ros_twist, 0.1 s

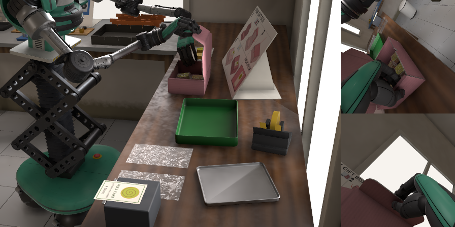R 629 56 987, 95 6 -29, 29 8 95, 0, tips 16 40 124, 22 52 126, 4 52 125, -12 52 122, -28 54 110. L 567 156 814, 32 -5 -94, -1 100 -5, 5, tips 15 -38 124, 21 -57 125, 4 -58 125, -12 -57 122, -28 -55 109. Base. Camera 967 -1565 1481, -24 85 -46, 97 26 -2

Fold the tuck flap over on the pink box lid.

right_twist: {linear: {x: -0.013, y: -0.001, z: -0.043}, angular: {x: 0.02, y: -0.37, z: -0.03}}
right_gripper: {position: 0.000}
right_thumb: {thumb_x: -0.003, thumb_y: -0.028, thumb_z: 0.019}
right_index: {index_x: 0.006, index_y: 0.019, index_z: 0.011}
right_middle: {middle_x: 0.000, middle_y: 0.000, middle_z: 0.000}
right_ring: {ring_x: 0.000, ring_y: 0.000, ring_z: 0.000}
right_little: {little_x: 0.000, little_y: 0.000, little_z: 0.000}
left_twist: {linear: {x: 0.000, y: 0.000, z: 0.000}, angular: {x: 0.00, y: 0.00, z: 0.00}}
left_gripper: {position: 0.000}
left_thumb: {thumb_x: 0.000, thumb_y: 0.000, thumb_z: 0.000}
left_index: {index_x: 0.000, index_y: 0.000, index_z: 0.000}
left_middle: {middle_x: 0.000, middle_y: 0.000, middle_z: 0.000}
left_ring: {ring_x: 0.000, ring_y: 0.000, ring_z: 0.000}
left_little: {little_x: 0.000, little_y: 0.000, little_z: 0.000}
cmd_vel: {linear: {x: 0.000, y: 0.000}, angular: {z: 0.00}}
